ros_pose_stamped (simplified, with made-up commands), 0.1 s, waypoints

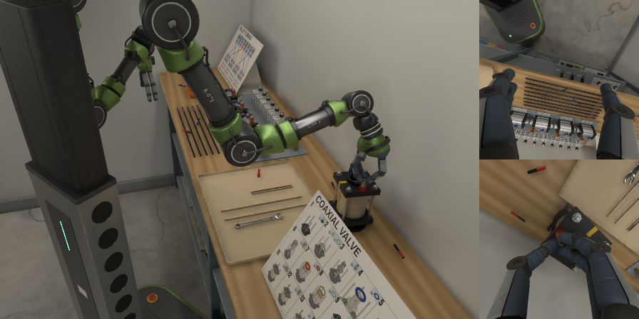R 485 -580 1070, 0 1 -100, -7 100 1, 0, tips 0 -10 145, 12 8 146, -12 6 145. L 413 321 1123, 0 0 -100, 42 91 0, 126, tips 0 75 145, 12 -74 147, -12 -74 147. Base. Camera -518 -900 1780, 65 52 -55, 63 -78 1
right_pose: {position: {x: 0.4851, y: -0.5801, z: 1.0698}, orientation: {x: -0.033, y: 0.999, z: 0.007, w: 0.002}}
right_gripper: {position: 0.0000}
right_thumb: {thumb_x: 0.0000, thumb_y: -0.0098, thumb_z: 0.1454}
right_index: {index_x: 0.0115, index_y: 0.0085, index_z: 0.1460}
right_middle: {middle_x: -0.0115, middle_y: 0.0056, middle_z: 0.1453}
left_pose: {position: {x: 0.4129, y: 0.3208, z: 1.1228}, orientation: {x: 0.216, y: 0.976, z: 0.000, w: 0.001}}
left_gripper: {position: 0.1261}
left_thumb: {thumb_x: 0.0000, thumb_y: 0.0752, thumb_z: 0.1454}
left_index: {index_x: 0.0115, index_y: -0.0741, index_z: 0.1465}
left_middle: {middle_x: -0.0115, middle_y: -0.0741, middle_z: 0.1465}
base: {forward: 0.0000, left: 0.0000, turn_left: 0.000}

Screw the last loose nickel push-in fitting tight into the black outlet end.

right_pose: {position: {x: 0.4826, y: -0.5825, z: 1.0670}, orientation: {x: 0.218, y: 0.976, z: 0.002, w: -0.001}}
right_gripper: {position: 0.0003}
right_thumb: {thumb_x: 0.0000, thumb_y: -0.0093, thumb_z: 0.1452}
right_index: {index_x: 0.0115, index_y: 0.0061, index_z: 0.1466}
right_middle: {middle_x: -0.0115, middle_y: 0.0119, middle_z: 0.1488}
left_pose: {position: {x: 0.4137, y: 0.3200, z: 1.1228}, orientation: {x: 0.210, y: 0.978, z: 0.001, w: 0.002}}
base: {forward: -0.0001, left: 0.0002, turn_left: 0.000}
